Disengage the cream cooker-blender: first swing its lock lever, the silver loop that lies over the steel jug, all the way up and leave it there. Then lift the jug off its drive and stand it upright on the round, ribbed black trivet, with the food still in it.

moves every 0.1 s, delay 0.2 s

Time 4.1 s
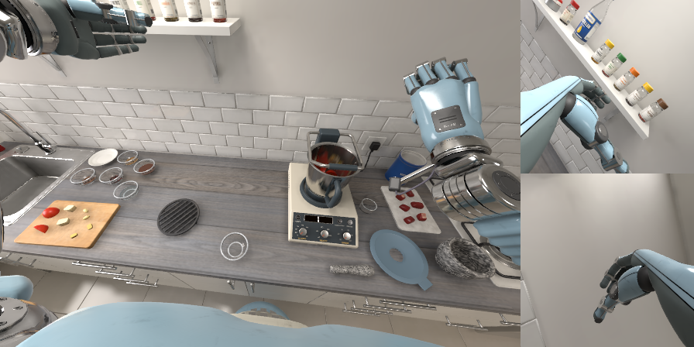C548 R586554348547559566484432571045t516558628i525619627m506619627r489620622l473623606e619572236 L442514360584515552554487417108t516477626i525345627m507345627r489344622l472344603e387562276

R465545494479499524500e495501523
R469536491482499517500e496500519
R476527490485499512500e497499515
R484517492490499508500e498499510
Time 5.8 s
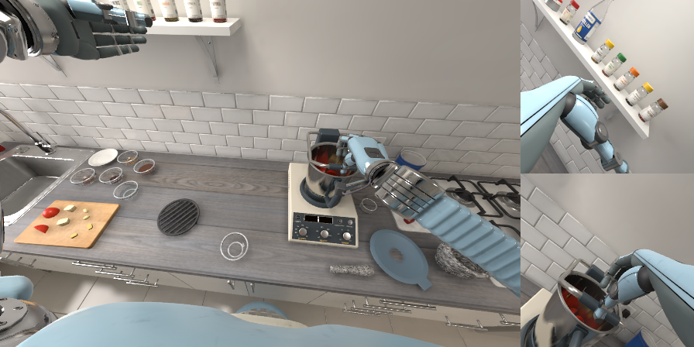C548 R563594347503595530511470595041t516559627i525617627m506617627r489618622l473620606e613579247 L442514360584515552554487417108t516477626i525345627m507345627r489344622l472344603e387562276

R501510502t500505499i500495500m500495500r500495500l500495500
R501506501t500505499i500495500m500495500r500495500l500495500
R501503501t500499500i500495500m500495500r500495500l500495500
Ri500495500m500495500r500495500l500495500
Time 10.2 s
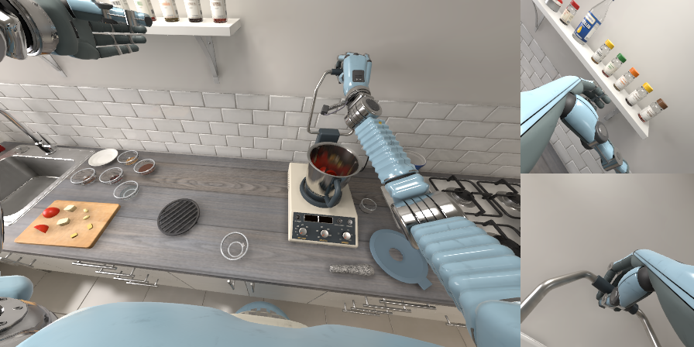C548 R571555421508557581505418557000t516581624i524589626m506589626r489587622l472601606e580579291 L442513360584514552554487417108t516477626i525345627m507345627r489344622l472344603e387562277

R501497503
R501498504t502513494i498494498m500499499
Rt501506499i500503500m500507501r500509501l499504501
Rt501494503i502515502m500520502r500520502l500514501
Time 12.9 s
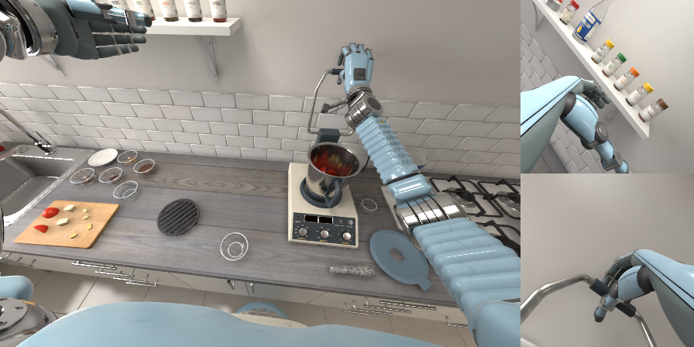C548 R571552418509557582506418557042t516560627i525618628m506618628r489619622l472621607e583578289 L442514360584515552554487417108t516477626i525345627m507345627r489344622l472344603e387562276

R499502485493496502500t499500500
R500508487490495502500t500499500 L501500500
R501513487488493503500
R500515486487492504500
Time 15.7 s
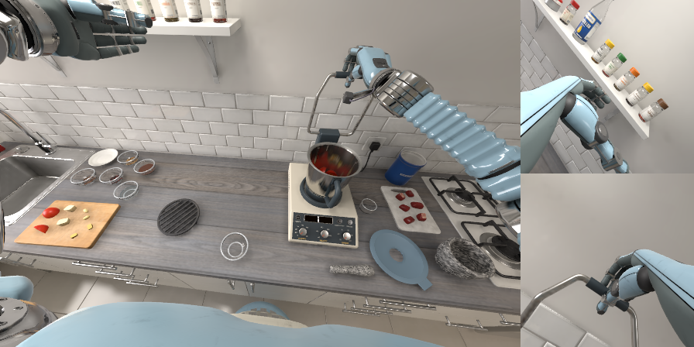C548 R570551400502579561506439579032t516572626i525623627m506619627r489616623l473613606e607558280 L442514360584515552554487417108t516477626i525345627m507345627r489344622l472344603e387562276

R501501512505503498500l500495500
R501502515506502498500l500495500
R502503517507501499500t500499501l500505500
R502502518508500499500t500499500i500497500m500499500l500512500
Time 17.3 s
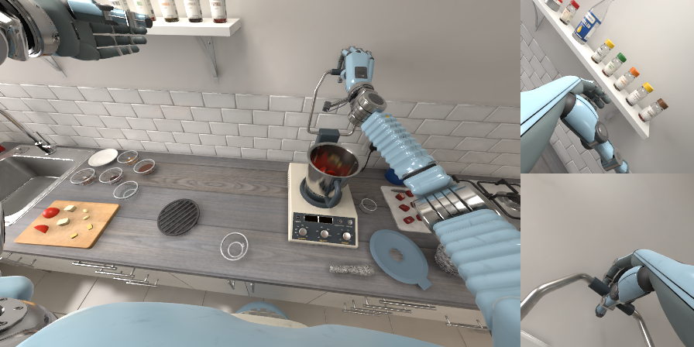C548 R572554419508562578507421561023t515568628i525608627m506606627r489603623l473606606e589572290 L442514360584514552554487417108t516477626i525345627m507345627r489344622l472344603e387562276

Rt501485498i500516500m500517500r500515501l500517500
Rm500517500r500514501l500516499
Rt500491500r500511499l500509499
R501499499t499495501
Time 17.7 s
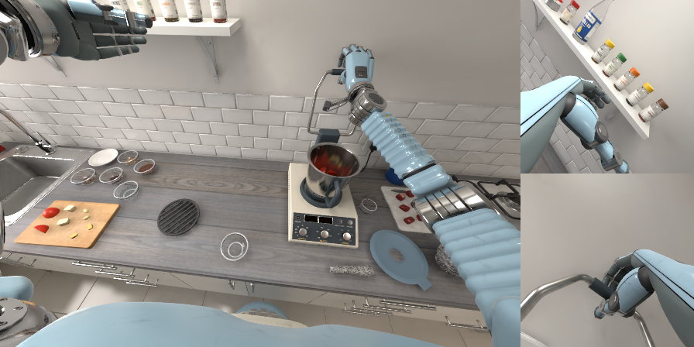C548 R572554419508562578507421561047t516557627i525621628m506620627r489616624l473621607e589571290 L442514360584514552554487417108t516477626i525345627m507345627r489344622l472344603e387562276

hold
Rt500504498
Rt500504499r500501500
R500500499
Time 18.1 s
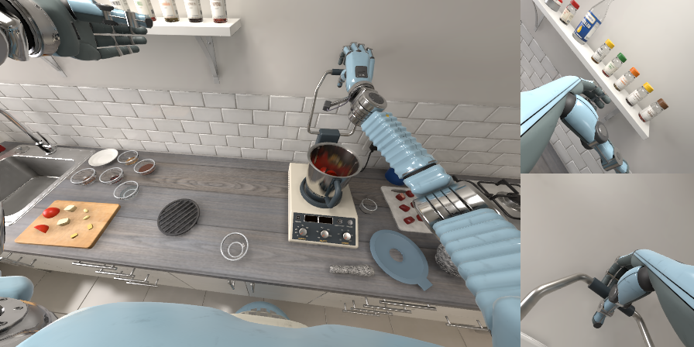C548 R572554419508562578507421562054t516552628i525622627m506623627r489623622l473626606e589571290 L442514360584515552554487417108t516477626i525345627m507345627r489344622l472344603e387562276

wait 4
R500499499
hold
R500499499
R500499499
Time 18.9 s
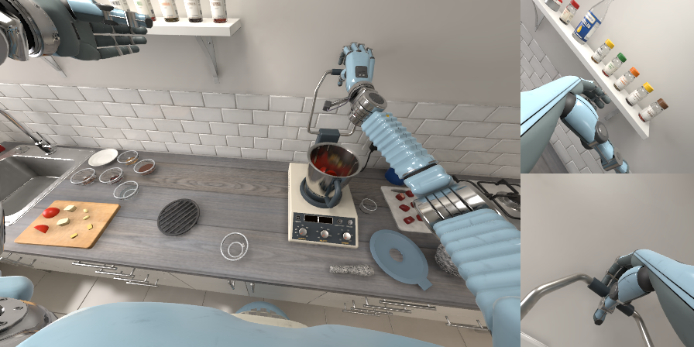C548 R572554419508562578507421562051t516555628i525622627m506623627r489623622l473626606e589571290 L442514360584514552554487417108t516477626i525345627m507345627r489344622l472344603e387562276

hold
R500499498
hold
R500498497
R499495493
R499491488
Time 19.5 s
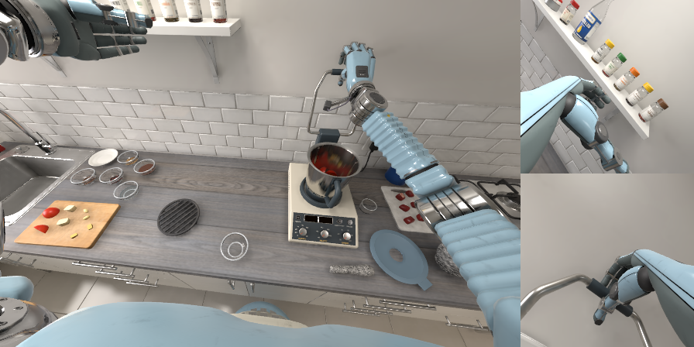C548 R572553418508562578507421562051t516555628i525622627m506623627r489623622l473626606e590571289 L442514360584514552554487417108t516477626i525345627m507345627r489344622l472344603e387562276

R498488481
R497486473
R497487466
R497490462499499499500e525495478
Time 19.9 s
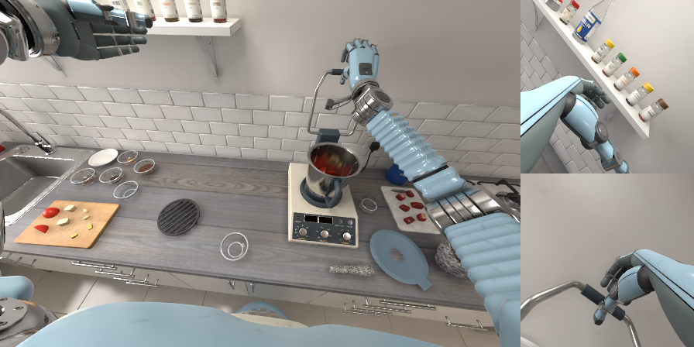C548 R571549412508562578507421561051t516555628i525622627m506623627r489624622l473626606e596571285 L442514360584514552554487417108t516477626i525345627m507345627r489344622l472344603e387562276

R498494462497497498500
R499498465495494498500
R502500471493491498500
R504501475491488498500
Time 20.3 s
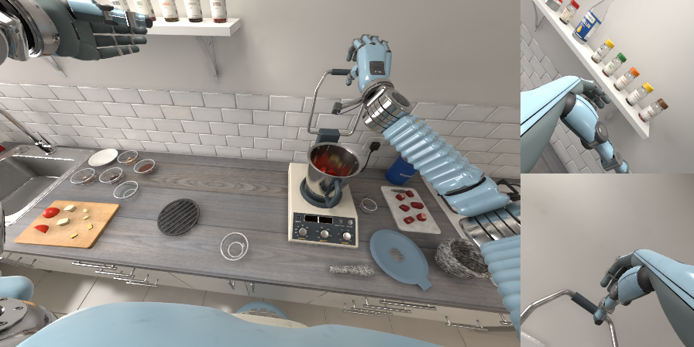C548 R570545396507564577504423564051t516555628i525622627m506623627r489624622l473626606e607567274 L442514360584514552553487417108t516477626i525345627m507345627r489344622l472344603e387562276

R506501475489486499500
R509500473489485501500
R512500470490486505500
R513500467490487508500
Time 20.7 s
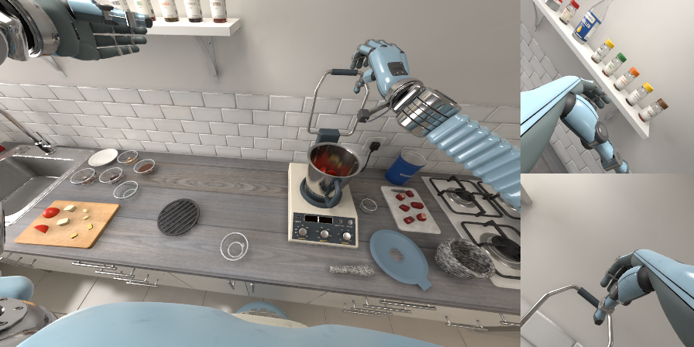C548 R571547384496574567489433573051t516555628i525622627m506623627r489624622l473626606e619551261 L442514360584514552553487417108t516477626i525345627m507345627r489344622l472344603e387562276

R514501467490488511500
R515500469492490514500
R515502471493492515500
R514504472493493516500
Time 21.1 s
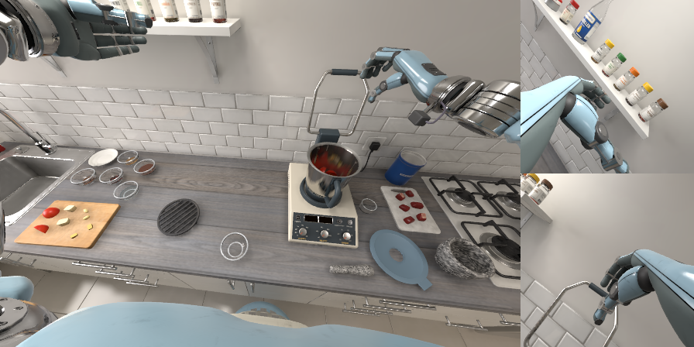C548 R575548369474580554483441579051t516555628i525622627m506623627r489624622l473626606e625533245 L442514360584514552553487417108t516477626i525345627m507345627r489344622l472344603e387562276

R513506474493494517500
R511508476494495518500
R510510477495496518500
R509512479496496518500
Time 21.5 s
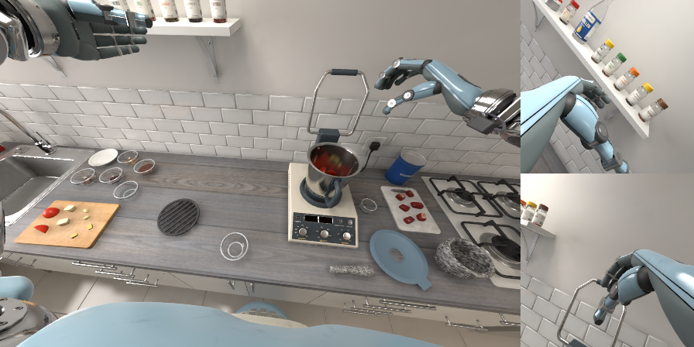C548 R580550357450576542489446583051t516555628i525622627m506623627r489624622l473626606e625524235 L442514360584514552554487417108t516477626i525345627m507345627r489344622l472344603e387562276

R507513481497497518500
R504515483498498519500
R503516484500499519500
R502517486503500518500
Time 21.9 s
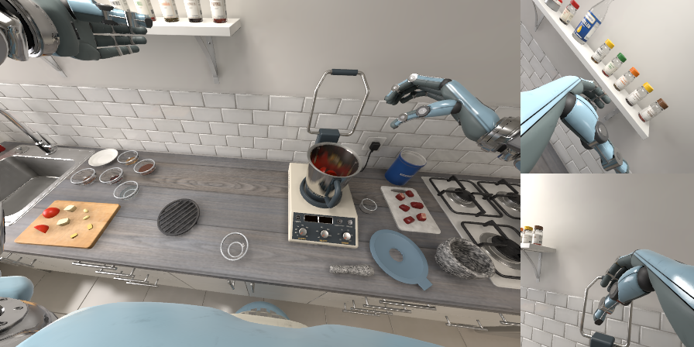C548 R582554348429561536499449586051t516555628i525622627m506623627r489624622l473626606e625523231 L442514360584514552554487417108t516477626i525345627m507345627r489344622l472344603e387562276

R500517488504502517500
R499517489505505516500
R498517489506507516500
R498517490507508515500
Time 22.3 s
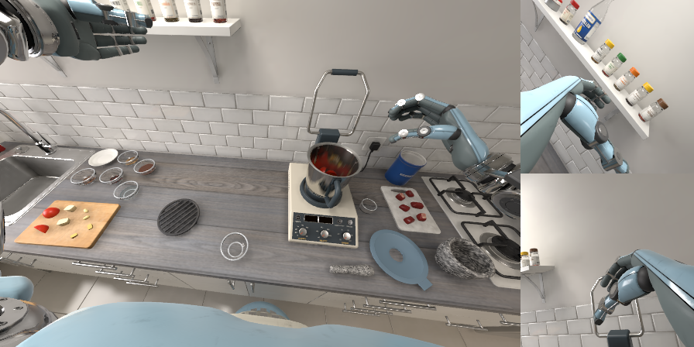C548 R582561342416538539515447583051t516555628i525622627m506623627r489624622l473626606e626532231 L442514360584515552554487417108t516477626i525345627m507345627r489344622l472344603e387562276

R497517491507510513500
R497516492507511512500
R495515492506512512500
R494514492505513511500
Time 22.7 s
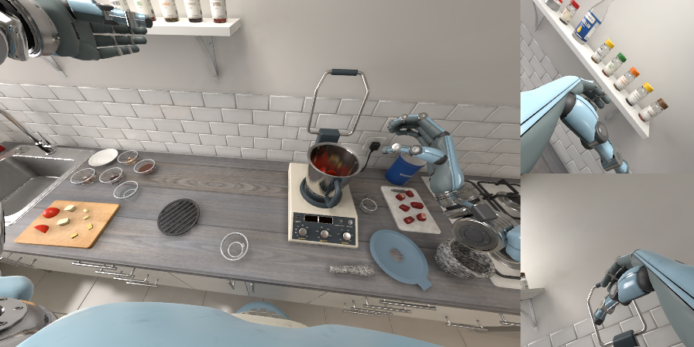C548 R582567338417514554539444573051t516555628i525622627m506623627r489624622l473626606e626547230 L442514360584515552554487417108t516477626i525345627m507345627r489344622l472344603e387562276

R494513492505514510500
R493512492504515510500
R492511492503515510500
R492510492503515509500
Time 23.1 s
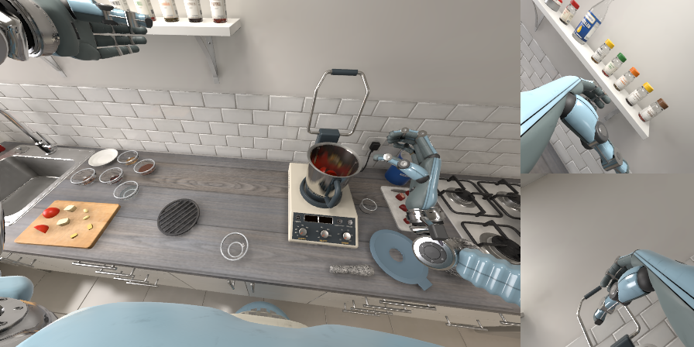C548 R580572336430496571562447558051t516555628i525623627m506623627r489624622l473626606e622566228 L442514360584515552554487417108t516477626i525345627m507345627r489344622l472344603e387562276

R491509492502516509500
R490507493501516509500
R490506493500515509500
R490506492499515509500
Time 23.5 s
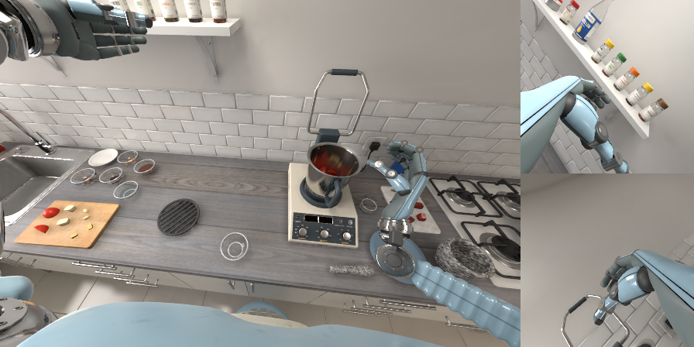C548 R578576333451484586581456538051t516555628i525623627m506623627r489624622l473626606e612584227 L442514360584515552554487417108t516477626i525345627m507345627r489344622l472344603e387562276

R490505492498516509500
R489503493497516509500
R488502493497515509500
R487502493497514509500
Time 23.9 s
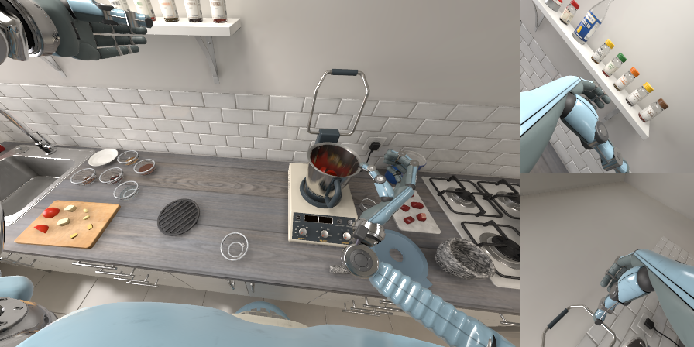C548 R575578330476482595593469517051t516555628i525623627m506623627r489624622l473626606e598600230 L442514360584515552554487417108t516477626i525345627m507345627r489344622l472344603e387562276

R487501493496514510500
R487501493496514510500
R488500494496512508500e456518508
R490500495497509507500e459515502
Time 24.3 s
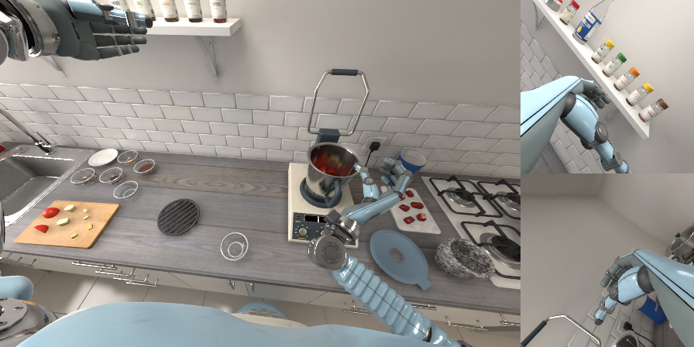C548 R570579327501486599599484497051t516555628i525623627m506623627r489624622l473626606e580611235 L442514360584515552554487417108t516477626i525345627m507345627r489344622l472344603e387562276

R494500496498507505500e468510500
R497500497499504503500e480505499
hold
R500500500500500500500
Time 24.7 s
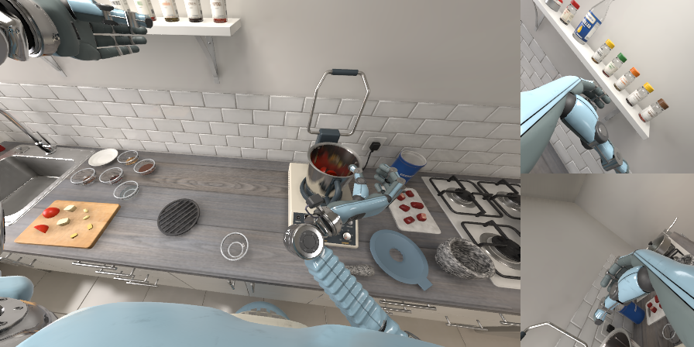C548 R567580325516491598598493484051t516555628i525622627m506623627r489624622l473626606e566615235 L442514360584514552554487417108t516477626i525345627m507345627r489344622l472344603e387562276

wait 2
Rt502501500i500503500
Rt526514498i501521500m500511503r500503501
Rt550536483i503551490m500540504r499523502l498507499
Rt554556461i503563476m499575485r496548497l492524495
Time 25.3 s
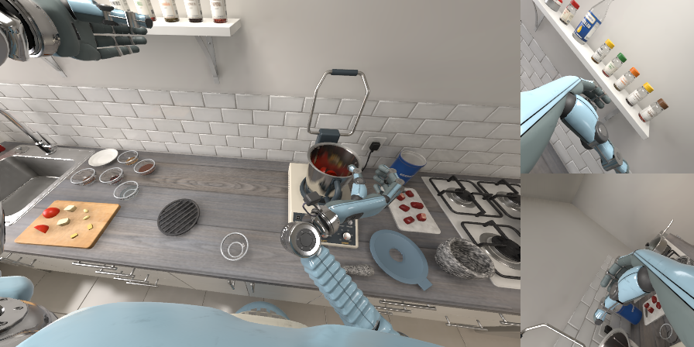C548 R567580325516492598598493483051t517556628i525624627m506623627r489624622l473626606e565615235 L442514360584514552554487417108t516477626i525345627m507345627r489344622l472344603e387562276

Rt527564443i503557462m498572473r493571472l487538484
Rt497551448i502533468m498551464r493555469l487534481
Rt484529470i501514483m499519480r495531472l491523480
Rt490510490i500502496m500507491r498510486l496509490
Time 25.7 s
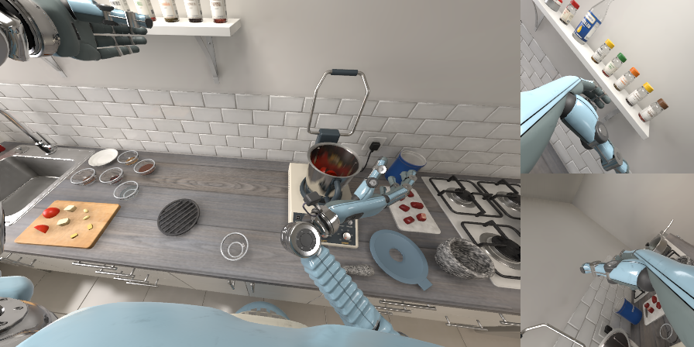C548 R567580325516492598598493483063t577619582i528696599m505702612r484687611l463657597e565615235 L442514360584514552554487417108t516477626i525345627m507345627r489344622l472344603e387562276

Rt495503499i498485516m500494507r499502497
Rt500499502i497455529m500468524r502483516l501495505
Rt502497503i497443522m500436527r504451530l505471519
Rt502497503i497445508m501428513r504437523l508448519
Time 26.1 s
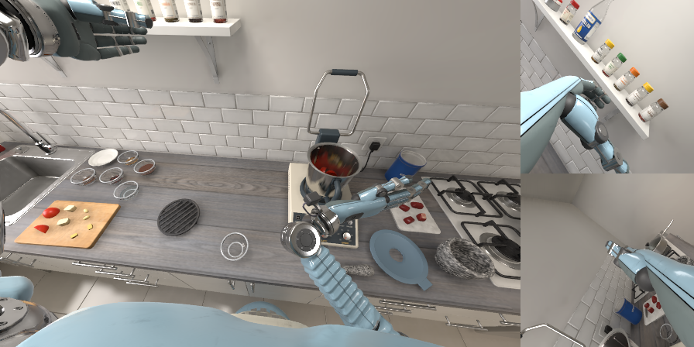C548 R567580325516492598598493483048t563637563i528694599m505710603r481704592l457672583e565615235 L442514360584514552554487417108t516477626i525345627m507345627r489344622l472344603e387562276

Rt503497503i498462496m501452500r504437505l508444507
Rl504466498
Rm500493497l501486496
Rl500495498
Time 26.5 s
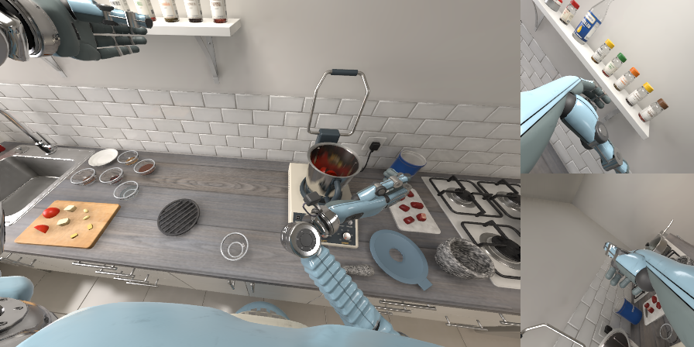C548 R567580325516492598598493484000t565634567i524628614m505634622r486631617l466614601e565615235 L442514360584514552554487417108t516477626i525345627m507345627r489344622l472344603e387562276

R501501500 L500501499
R501505500e499505500 L500505499e503508503
R500511500e499512500 L500510500e505516506
R500516500e500518501 L501516501e506522507
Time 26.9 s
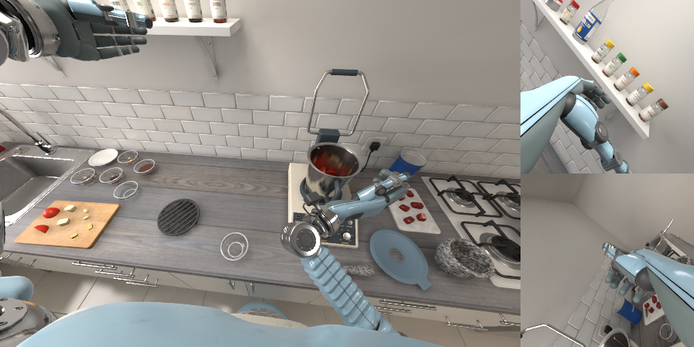C548 R567580325516492598598493484000t566634567i524624613m505629620r487622615l466606598e565616235 L442514360584514552554487417108t516477626i525345627m507345627r489344622l472344603e388564276

R500521500e500520500 L501521500e506527505
R500526500e500521498 L500526500e506531503
R500525499e500521498 L500525500e505530502
R500522499e500521499 L500522500e504525503
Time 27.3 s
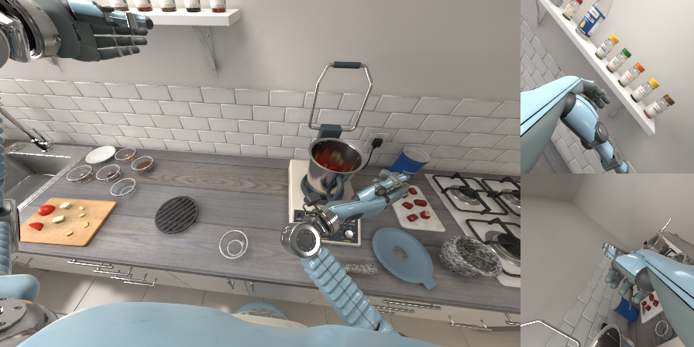C548 R567581324516492598598493483000t566634567i524624613m505629620r487622615l466606598e565617234 L442515359584514552554487417108t516477626i525345627m507345627r489344622l472344603e390568278

R500520500e500520500 L500520500e503523503
R500520500e500520501 L501520500e503522503
R500520500e500520501 L501520499e503522503
R501519500e500520501 L500519499e502521504
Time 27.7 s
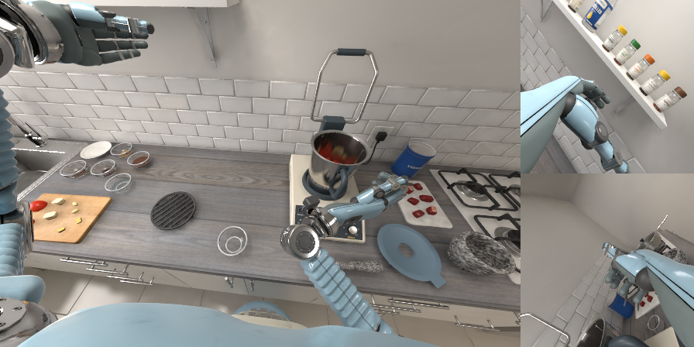C548 R567582324516492598598493484000t566634567i524624613m505629620r487622615l466606598e565617234 L442516359584514552554487417108t516477626i525345627m507345627r489344622l472344603e392569279

R501520500e500521500 L500520500e503522504
R500520500e499521500 L500520500e503523504
R500520499e499521500 L500519500e503522504
R500519499e500521501 L500519500e502521504
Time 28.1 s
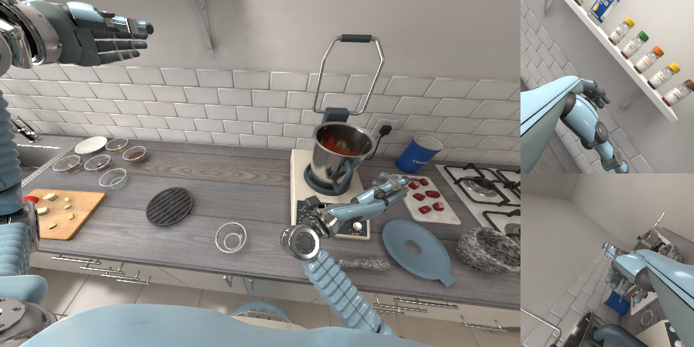C548 R567582324516492598598493484000t566634567i524624613m505629620r487622615l466606598e565617233 L442516359584515552554486417108t516477626i525345627m507345627r489344622l472344603e393570280

R500521500e500521501 L500521500e503524504
R500520500e500521501 L501520500e504524505
R500516500e500521503 L501515499e503519507
R500509500e500516503 L500509499e503513508
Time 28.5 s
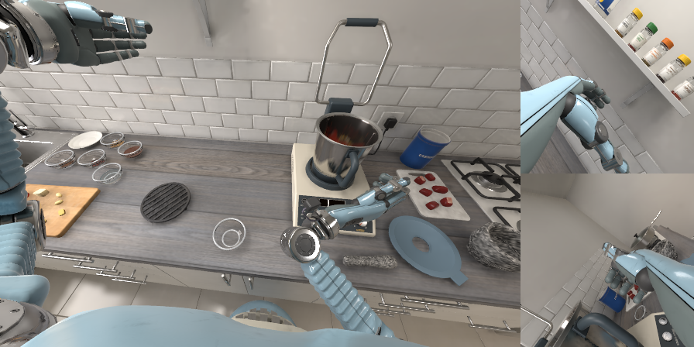C548 R567582323516492598598493483000t566634567i524624613m505629620r487622615l466606598e565617233 L442516358584514552554486417108t516477626i525345627m507345627r489344622l472344603e394571281

Le503506505
hold
hold
R501501499
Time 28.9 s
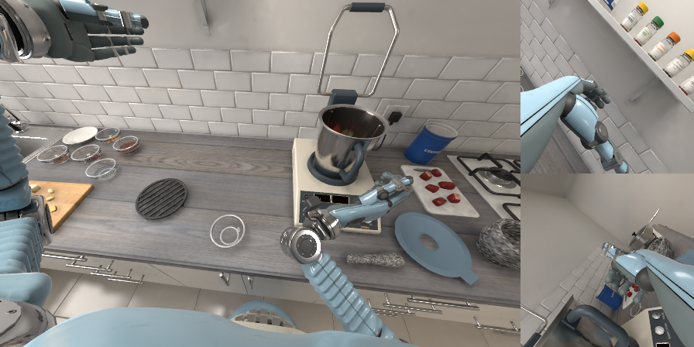C548 R566579322516492598598493484000t566634567i524624613m505629620r487622615l466606598e565616233 L442514357584514552554487417108t516477626i525345627m507345627r489344622l472344603e395569283

hold
R500501501
R501501506501501500500
R502501512502503500500
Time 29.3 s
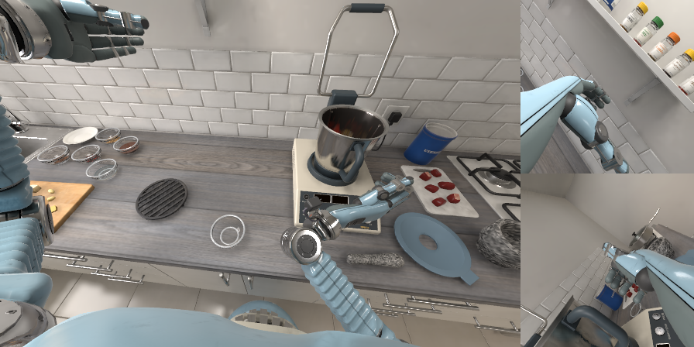C548 R567580322516492598598493484000t566634567i524624613m505629620r487622615l466606598e565616233 L442514357584514552554487417108t516477626i525345627m507345627r489344622l472344603e395570283

R503502518503504499500
R503503523503504499500
R504502525504504500500
R504502524504504500500
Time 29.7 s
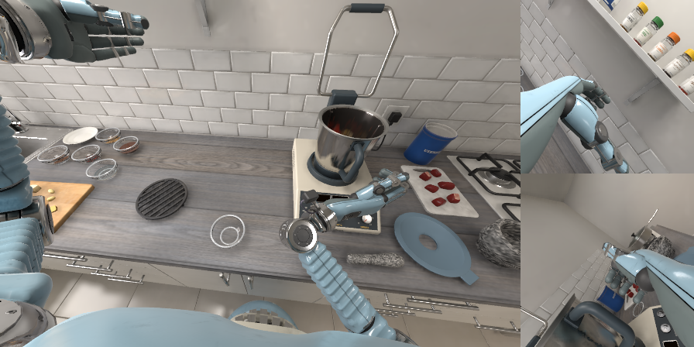C548 R568580328520488597597493479000t566634567i524624613m505629620r487622615l466606598e563615240 L442514357584514552554487417108t516477626i525345627m507345627r489344622l472344603e395570283

R503502520502503499500
R501501517501502499500i499481494m500479493r501480493l502485493e498496518
R500500513
R499500510i500482493m500480492r501481492l502485493
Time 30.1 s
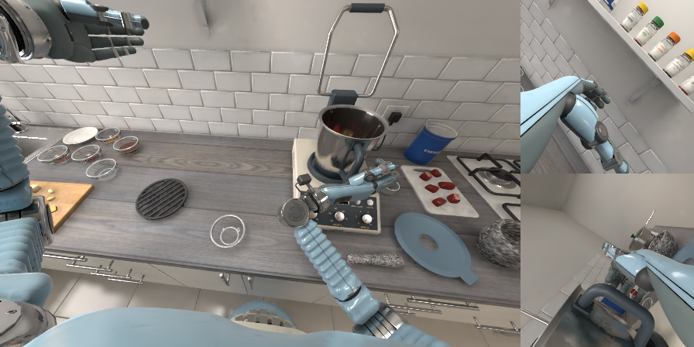C548 R569581338525483595596493473000t566634567i524623612m505629620r487621615l466605598e560614250 L442514357584514552554487417108t516477626i525345627m507345627r489344622l472344603e395570282

R499500506i500485490m500483490r500484490l502487491
R499500503i500486489m500485489r500485489l501489491
R498500502i500488489m500486488r500487488l501490490
R498500503i500490488m500489487r500489487l500492489
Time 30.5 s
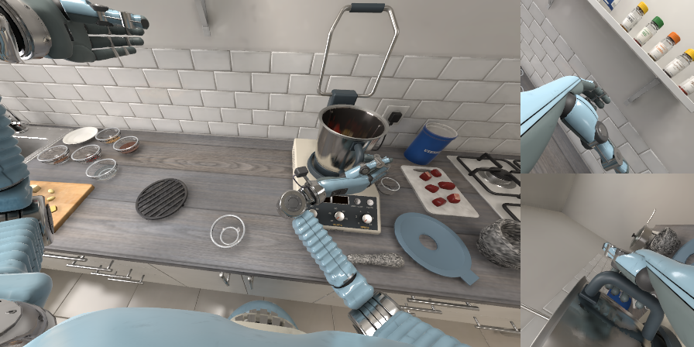C548 R569581342526483595596493473000t566634567i524598601m505601608r487594603l469585586e559613252 L442514357584514552554487417108t516477626i525345627m507345627r489344622l472344603e395570283

R498500503i500490488m500489486r500490487l500493489
R498500502i500490488m500489486r500490486l500493489
R497500501500499500500i500490487m500489486r500490486l500501502
R497500501500498500500i500491487m500490485r500491486
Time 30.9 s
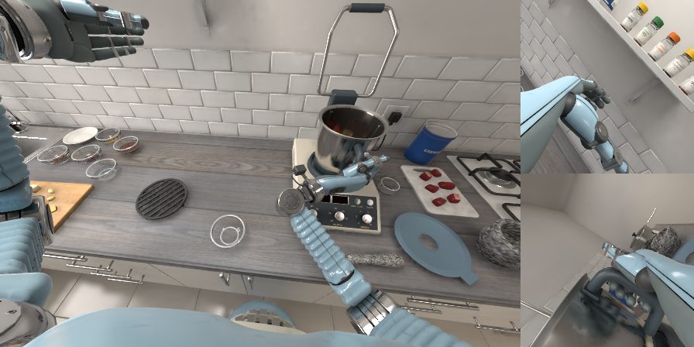C548 R568581343526483595596493473000t566634567i523584586m505585591r487580586l469574573e558613254 L442514357584514552554487417108t516477626i525345627m507345627r489344622l472344603e395570282

R497500501501497500500i500501500m500500501r500500501l500501500
R497500501501497500500t499501500i500501500m500501500r500500501l500500499
R498499500501496500500t497501499i500501500m500501500r500501500
R499499500502495500500i500500499m500500499r500500499l500500499
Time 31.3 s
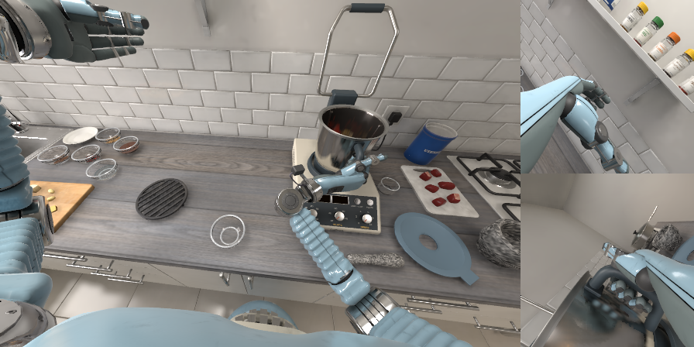C548 R566581344523482596597493476000t566634567i523577576m505577580r487572576l470574573e559613253 L442514357584514552554487417108t516477626i525345627m507345627r489344622l472344603e395570283

R499499500504495499500t499500500i500500499m500500499r500500499l500499499
R499499500504495499500t496502499
R499498500505495500500t494502498i500499499m500499498r500500499
R500498500505494500500t495502499l500500499
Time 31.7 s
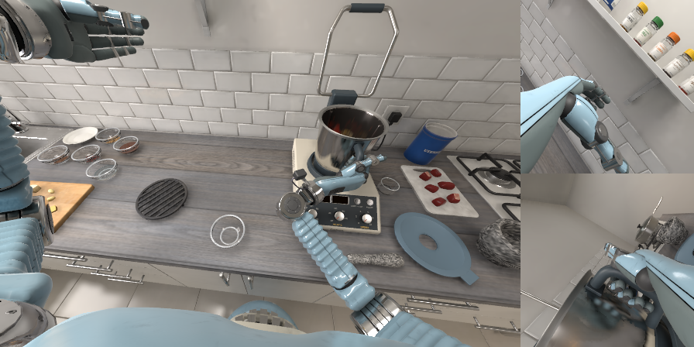C548 R565580344516478596598493482000t563635567i524577576m505578579r487572575l470574572e562613251 L442514357584514552554487417108t516477626i525345627m507345627r489344622l472344603e395570283

R500498500506494499500t497501499i501500500m500501500
R501498500507495499500t498501499m500500499
R502498500507496500500
R502497499507497500500i499500499m500500499e509498501
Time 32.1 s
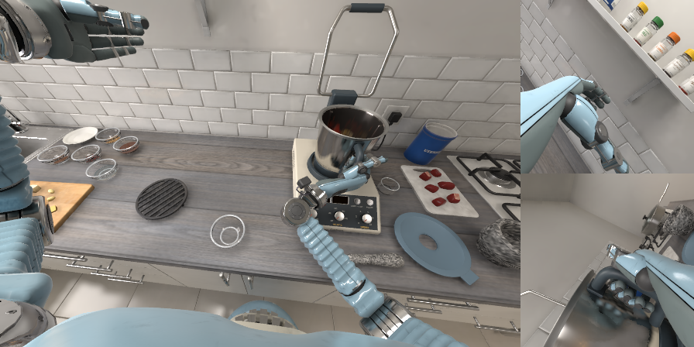C548 R565579344507470595599493490000t558637565i524576575m505577578r487572574l470574571e566613249 L442514357584514552554487417108t516477626i525345627m507345627r489344622l472344603e395570283

R502497499506497500500m500500499r500500499
R502498500504498500500m500500499l500499499
R501499500503499500500i500500499
R500499500i501500497m500499497r500499498
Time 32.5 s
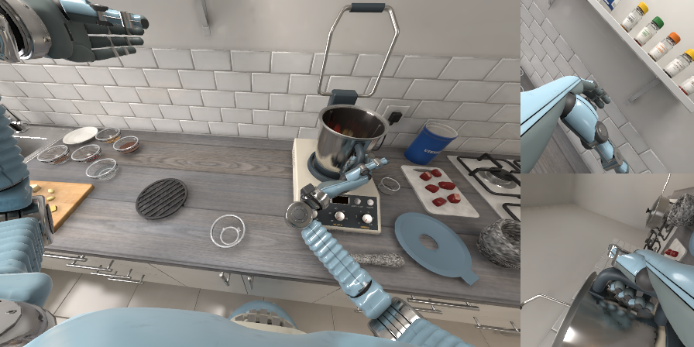C548 R565578344503462592600493494000t556638564i523575576m505577577r487572574l470574571e569612249 L442514357584514552554487417108t516477626i525345627m507345627r489344622l472344603e395570283

Rl500499499
Ri500500496r500500498
Rm500500497r500500498
Ri500500497r500500498l500499499
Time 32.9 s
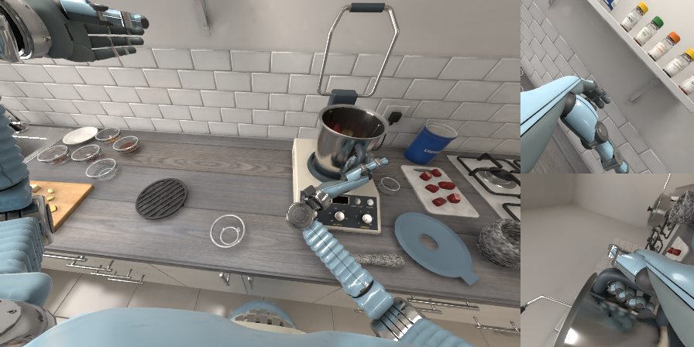C548 R565578344502461592600492495000t556638564i524574575m505576574r487572572l470573570e569612249 L442514357584514552554487417108t516477626i525345627m507345627r489344622l472344603e395570283

Ri500500497r500500498
Rm500500497r500500498
Ri500500497r500500498l500500499
Ri500500498r500500498
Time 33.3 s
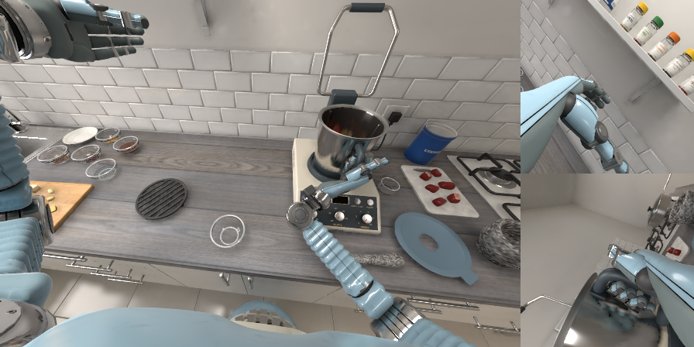C548 R565578344502461592600492495000t556638564i523573573m505576572r487572569l470572569e569612249 L442514357584514552554487417108t516477626i525345627m507345627r489344622l472344603e395570283

Ri500500498m500500497r500500498
Ri500500498r500500498l500500499
Rr500500498
Ri501500498m500500497r500500498
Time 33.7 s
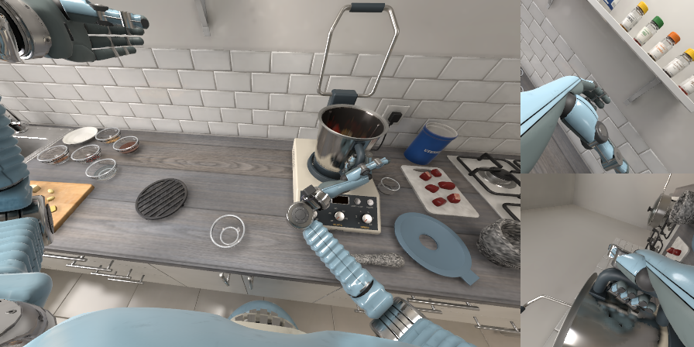C548 R565578344502461592600492495000t556638564i523572571m505576571r487572567l470572568e569612249 L442514357584514552554487417108t516477626i525345627m507345627r489344622l472344603e395570283

Ri501500498r500500498l500500499
Ri500500498m500500497r500500498
Ri500500498m500500497r500500498
Ri500500498l500500499
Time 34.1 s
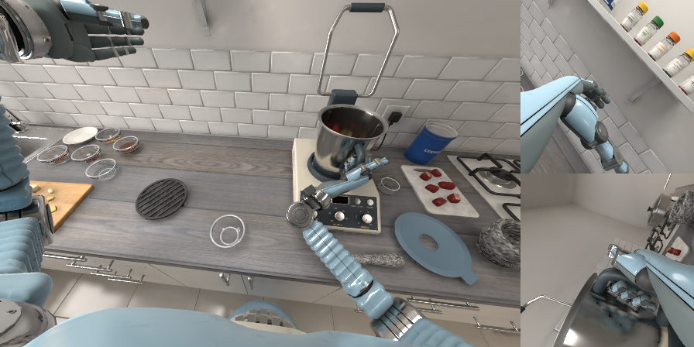C548 R565578344502461592600492495000t556638564i524572570m505575570r487572565l470572567e569612249 L442514357584514552554487417108t516477626i525345627m507345627r489344622l472344603e395570283

Ri500500498m500500497r500500498
Ri500500498
Ri500500498m500500497l500500499
Ri500500498r500500498
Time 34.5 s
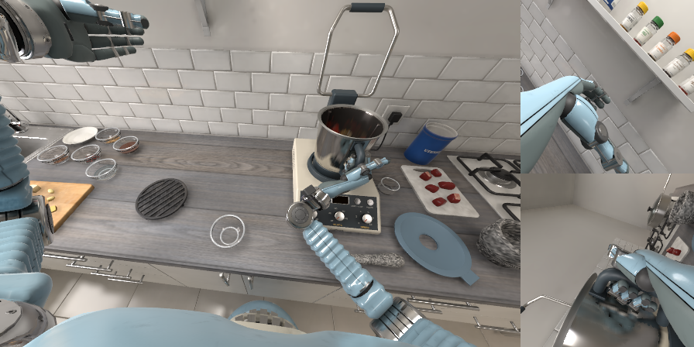C548 R565578344502461592600492494000t556638564i524571568m505574569r487572563l470573567e569612249 L442514357584514552554487417108t516477626i525345627m507345627r489344622l472344603e395570283

Ri500500498m500500497
Ri500500498l500500499
Ri500500498m500500497r500500498
Ri500500498
